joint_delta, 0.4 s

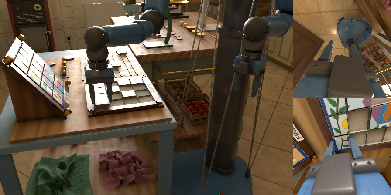R joints -10 24 74 0 -98 131, 572 -128 929, 0 0 -100, -86 52 0, 49. L joints 4 -41 139 0 -99 -4, 190 223 949, 0 0 -100, 0 -100 0, 56. Torso joints 796. Base. Camera 1085 626 1399, -62 -63 -46, -71 70 -1

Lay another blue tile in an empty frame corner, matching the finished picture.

R500500489500512500496 B500500500
